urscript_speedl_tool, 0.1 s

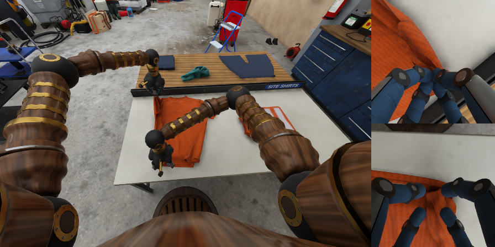R -127 749 243, 1 100 0, -78 0 62, 40, tips 0 -30 179, 30 0 179, 0 30 179, -30 0 179. L -222 632 705, -13 99 5, -99 -12 -11, 0, tips 0 9 179, 12 -4 179, -1 -11 182, -13 -4 180. Base. Head -5 55. Camera 815, 0 82 57, 100 0 0

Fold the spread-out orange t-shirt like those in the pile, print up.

speedl(in_tool([0.005, 0.020, 0.056, 0.00, 0.00, 0.00]), a=5) # right
rq_move(203) # right
set_thumb([0.000, 0.000, 0.000]) # right
set_index([0.000, 0.000, 0.000]) # right
set_middle([0.000, 0.000, 0.000]) # right
set_ring([0.000, 0.000, 0.000]) # right
speedl(in_tool([0.000, 0.000, 0.000, 0.00, 0.00, 0.00]), a=5) # left
rq_move(255) # left
set_thumb([0.000, 0.000, 0.000]) # left
set_index([0.000, 0.000, 0.000]) # left
set_middle([0.000, 0.000, 0.000]) # left
set_ring([0.000, 0.000, 0.000]) # left
set_base([0.000, 0.000, 0.00])
set_head([0.00, 0.00])
